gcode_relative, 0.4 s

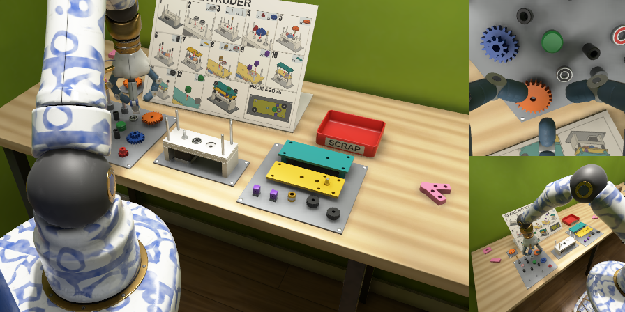R 557 185 54, 0 0 -100, 90 44 0, 40, tips 0 -28 133, 24 14 133, -24 14 133. Base. Camera -343 -363 694, 75 25 -62, 31 -95 -1

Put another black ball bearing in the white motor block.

G91 G1 X8.8 Y17.2 Z-22.7 A0.0 B-0.1 C-1.6 S39.9
